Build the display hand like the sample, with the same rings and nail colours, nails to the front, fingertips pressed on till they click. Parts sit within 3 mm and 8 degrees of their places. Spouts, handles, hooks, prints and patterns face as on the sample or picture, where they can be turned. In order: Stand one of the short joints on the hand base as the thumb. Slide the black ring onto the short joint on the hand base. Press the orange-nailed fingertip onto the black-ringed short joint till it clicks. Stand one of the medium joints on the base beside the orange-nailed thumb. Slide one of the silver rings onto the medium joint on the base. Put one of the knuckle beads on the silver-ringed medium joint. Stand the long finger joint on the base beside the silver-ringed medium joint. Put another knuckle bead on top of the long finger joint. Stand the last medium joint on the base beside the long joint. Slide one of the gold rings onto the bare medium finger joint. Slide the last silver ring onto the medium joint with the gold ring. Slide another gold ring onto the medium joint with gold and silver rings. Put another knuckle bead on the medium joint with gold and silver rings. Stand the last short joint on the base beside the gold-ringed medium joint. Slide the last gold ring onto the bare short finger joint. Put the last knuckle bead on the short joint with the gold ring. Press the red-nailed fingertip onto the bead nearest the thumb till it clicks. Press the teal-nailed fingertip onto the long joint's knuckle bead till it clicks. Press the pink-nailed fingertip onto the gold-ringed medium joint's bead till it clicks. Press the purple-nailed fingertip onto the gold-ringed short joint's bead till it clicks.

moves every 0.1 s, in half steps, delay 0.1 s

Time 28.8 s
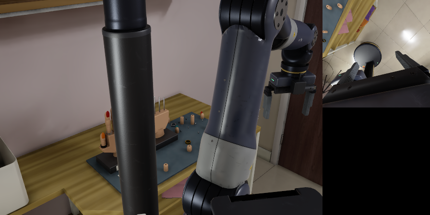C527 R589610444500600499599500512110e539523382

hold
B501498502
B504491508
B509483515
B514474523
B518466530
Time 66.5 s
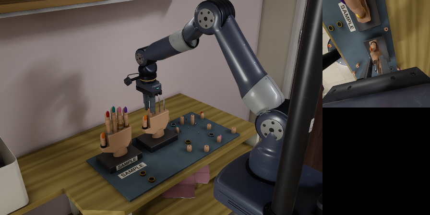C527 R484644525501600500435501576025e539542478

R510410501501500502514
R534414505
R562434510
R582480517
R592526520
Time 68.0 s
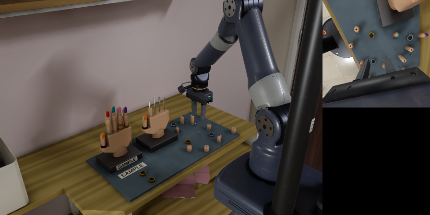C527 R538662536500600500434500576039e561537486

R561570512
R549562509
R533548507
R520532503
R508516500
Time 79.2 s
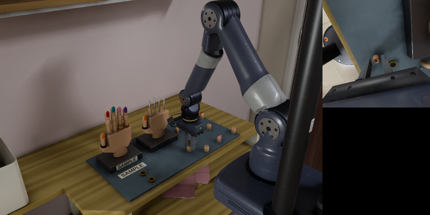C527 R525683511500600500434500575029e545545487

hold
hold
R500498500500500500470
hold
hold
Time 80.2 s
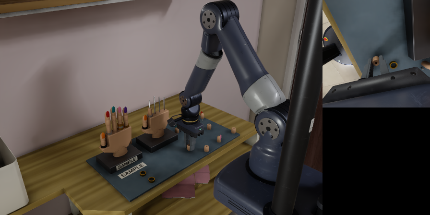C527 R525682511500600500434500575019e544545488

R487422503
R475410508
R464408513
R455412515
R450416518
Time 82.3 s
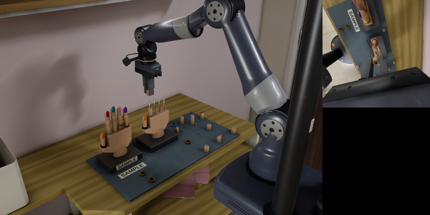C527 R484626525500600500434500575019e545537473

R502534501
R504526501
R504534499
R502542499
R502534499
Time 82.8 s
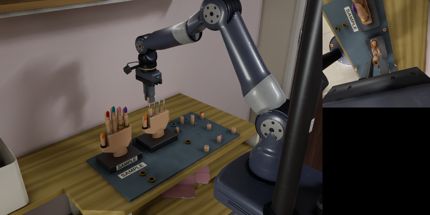C527 R485635525500600500434500575019e543539476

R502520501
R502506501
R502500499
hold
hold
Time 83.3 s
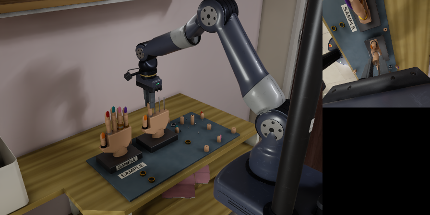C527 R485641525500600500434500575019e541540477

R502498501500500500511
hold
hold
hold
R502496499
R502480499
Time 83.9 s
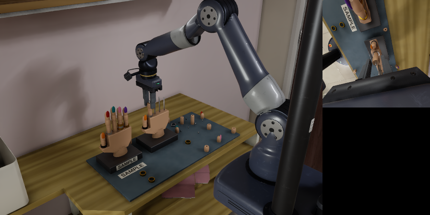C527 R485641525500600500434500575030e541541477

R506460502500500500503
R524450519
R548456539
R568484555
R577516563
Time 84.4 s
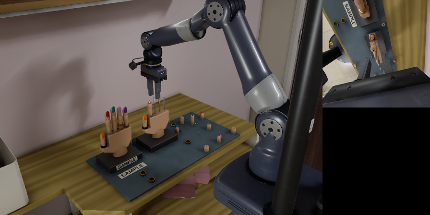C527 R489632529500600500434500575033e546538476

R578538566
R578546566
R575550563
R573554560
R572558558
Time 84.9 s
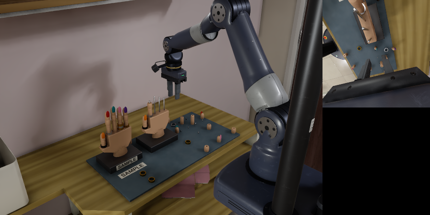C527 R512643549500600499434501575033e552540487

R570562557
R565568554
R557570550
R548570539
R534566527
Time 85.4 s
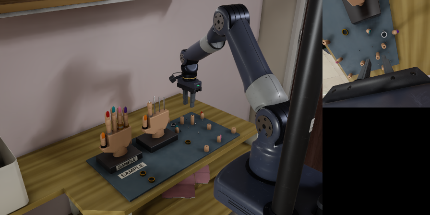C527 R529661564500600499434501575033e557550501

R519552515
R509538506
R502520499
hold
hold
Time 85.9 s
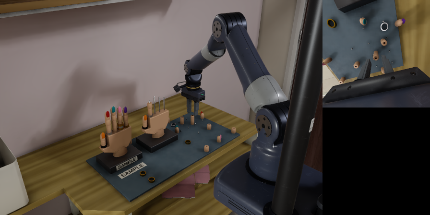C527 R533673567500600500434500575033e557558508

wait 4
R501498498
hold
hold
R501516498
R502532499500500500493
R502536499
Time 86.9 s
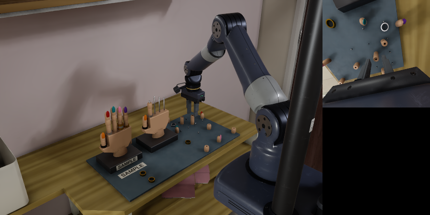C527 R533674567500600500434500575033e557558508

R502526501
R501514498
hold
hold
R502498499502500501474
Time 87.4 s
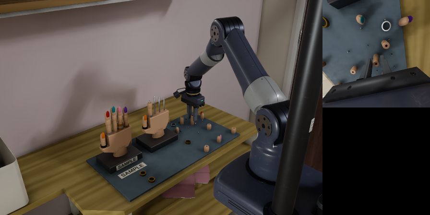C527 R533680567500600500434501575026e556562510

hold
hold
hold
R501496498
R501478498
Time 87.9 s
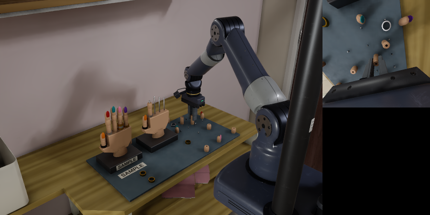C527 R533680567500600500434500575015e556561510

R499456498
R487432486
R474416475
R460410463
R451412456
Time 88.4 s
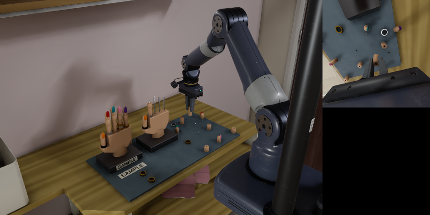C527 R529664563500600501434500575015e556553504

R447412451
R445416449
R445418449
R443420448
R441420448
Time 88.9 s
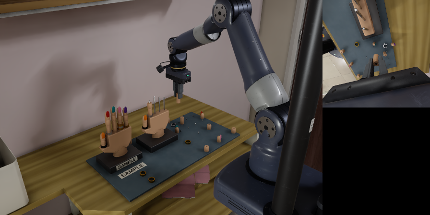C527 R513641550500600501434500575015e554541489

R441424448
R439426447
R440428445
R443440448
R450456454
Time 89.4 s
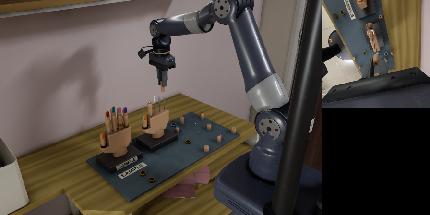C527 R496620535501600501434500575015e551535477

R465486468
R480508480
R492512492
hold
hold
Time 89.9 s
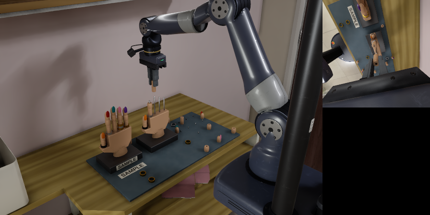C527 R489619529501600501434500575015e548535473

hold
hold
hold
R504498501
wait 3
R502518499
R502534499
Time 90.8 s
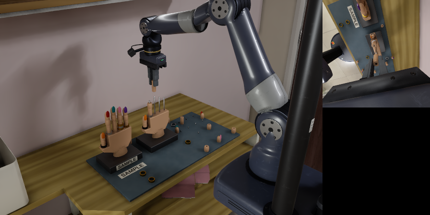C527 R489619529500600501434500575015e549535473

R501534498
R501526498
R502534499
R502546499
R502552501
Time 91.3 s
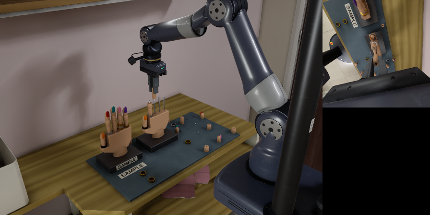C527 R489628529500600501434500575015e547537475

R502552501
R504552499
R502548499
R502534499
R502518501
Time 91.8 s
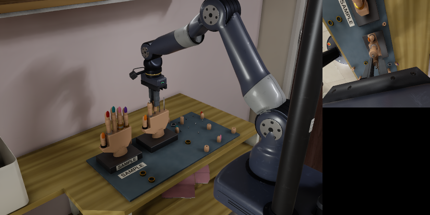C527 R489641529501600500434500575015e543541479

R502506499
hold
hold
hold
R502500501498500499511
hold
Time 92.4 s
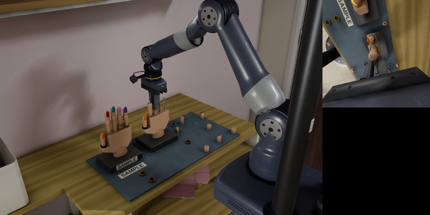C527 R489645529500600501434500575015e542541479

hold
hold
R502486499
R502466499
R502442499
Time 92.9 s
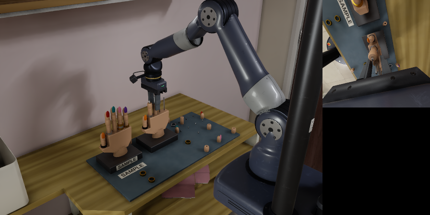C527 R489644529501600500434501575026e542541479

R504418499
R525420490500500500510
R557446478
R580486471
R589526469
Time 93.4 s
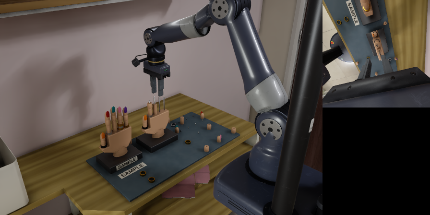C527 R495627527501600500434500575036e551534473

R587552469
R580564469
R578568471
R575572472500500500500
R573574473
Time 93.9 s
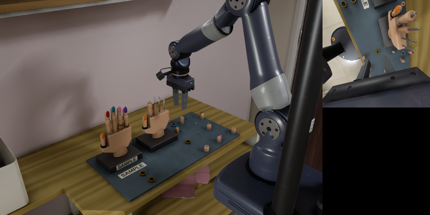C527 R518641519500600500434501575036e560529468

R573578473
R568580476
R561584479
R550580482
R539576485
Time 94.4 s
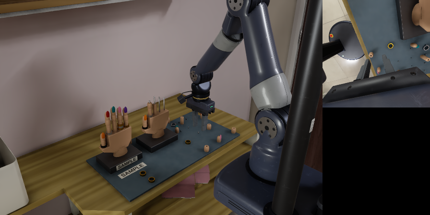C527 R535660513500600500434500575036e561531475

R525562490
R514546495
R507528498
R502512499
hold
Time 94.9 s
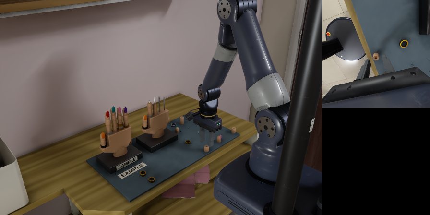C527 R542677510500600500434500575036e557539486

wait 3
R500498500
hold
R500500500
R500500500
hold
R500502500
R502516501
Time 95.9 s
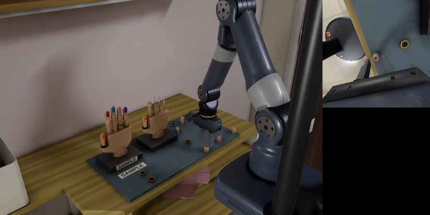C527 R542678510500600500434500575036e556539487

R502528499500500500493
R502532499
R502526501
R502514499
hold
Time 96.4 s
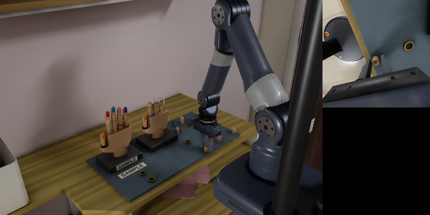C527 R542684510500600500434501575029e553544492

hold
R500498500500500500471
hold
hold
hold
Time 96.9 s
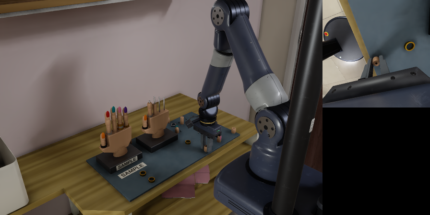C527 R542685510500600500434501575019e553544492

R502496499
R502480501
R498460501
R480438505
R462424513
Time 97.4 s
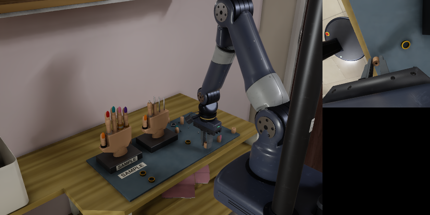C527 R542681510500600500434500575019e555541489

R447418519
R436416523
R434420524
R433420526
R431420528
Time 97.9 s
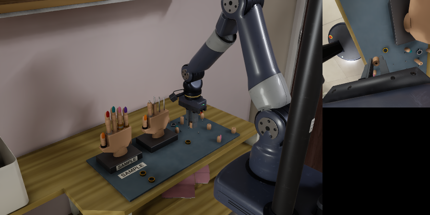C527 R525657516501600500434501575019e558532475

R429422525
R429426525
R429426525
R429426527
R431430528
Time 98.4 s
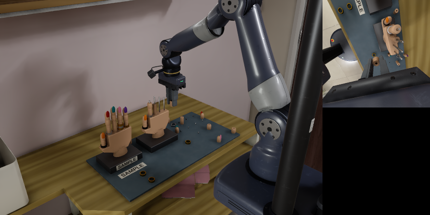C527 R507638522501600500434501575019e555531471

R436438525
R445452521
R459472514
R473492509
R488500505
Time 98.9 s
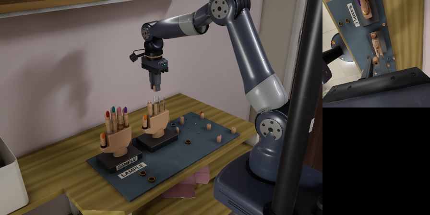C527 R490623529501600500434501575019e549535474

hold
hold
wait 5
R502518499
R502536499
R502536501
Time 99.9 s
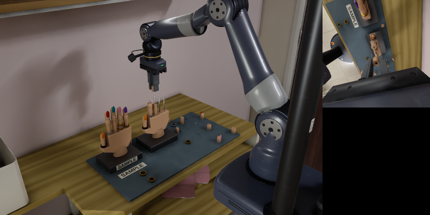C527 R489625529501600500434501575019e547536475

R502526501
R502534499
R502542499
R502534499
R502518501
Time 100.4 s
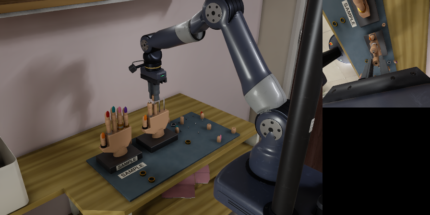C527 R489636529501600500434501575019e545539477

R502508501
hold
R502498499
hold
R502498499500500500510
hold
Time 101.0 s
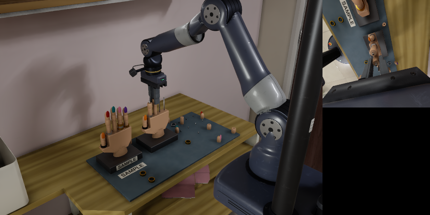C527 R489638529501600500434501575019e544540478

hold
hold
R502496501
R502482501
R506464502
R516450517
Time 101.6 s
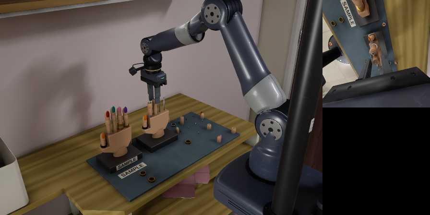C527 R489636529501600500434501575029e544539478

R530450535502500501503
R548482556
R557520568
R560544571
R557552568
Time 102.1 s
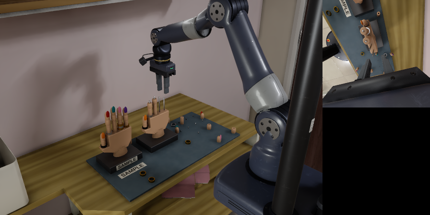C527 R500632543501600500434500575032e549539481

R554558563
R550562561
R548568556
R544574553
R540580545
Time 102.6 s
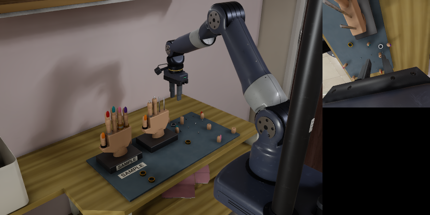C527 R514650560501600500434500575032e551547495

R534584538
R522580526
R512566516
R509552506
R506536502
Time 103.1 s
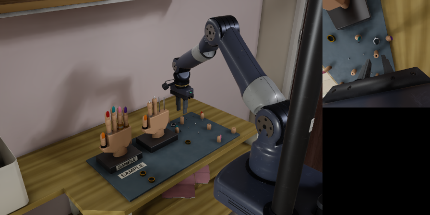C527 R520670568501600500434500575032e551560507

R502518499
R501504498
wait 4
R501498498
hold
hold
hold
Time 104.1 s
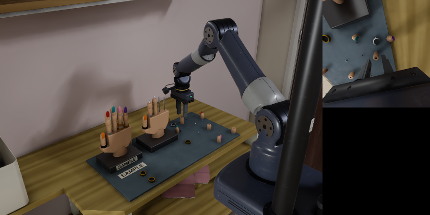C527 R520675568501600500434500575032e550563508

R501516498
R501532498500500500493
R502534499
R502526501
R502514501
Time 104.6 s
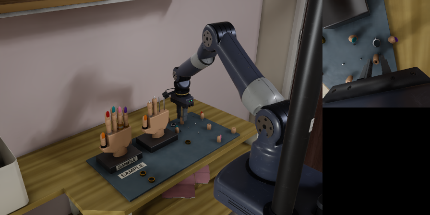C527 R520680568501600500434500575025e549566510

R501504498
hold
R501498498499500502475
hold
hold
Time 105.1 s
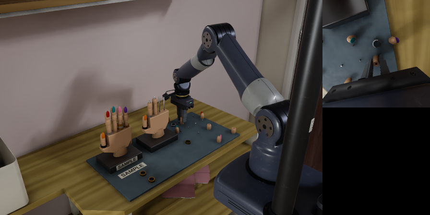C527 R520683568500600500434500575020e549567511

hold
R502488499
R502468499
R496444491
R485422478
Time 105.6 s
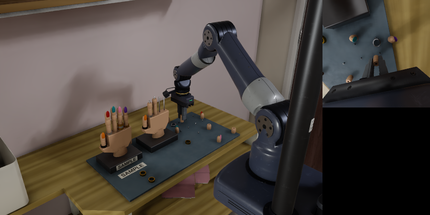C527 R520678568500600500434500575015e550565510

R474410464
R466406456
R464408449
R462410447
R461410444
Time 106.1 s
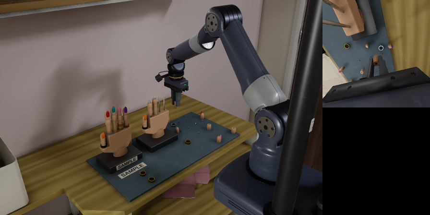C527 R512654557500600500434500575015e550550497

R461412442
R459414442
R459414442
R461420444
R464432449
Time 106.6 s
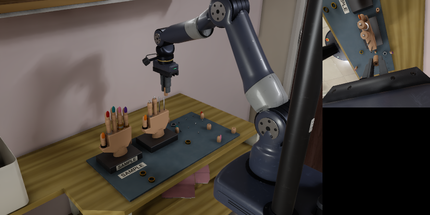C527 R500630542500600501434500575015e550539482

R471458460
R480488472
R491506485
R497504495
hold
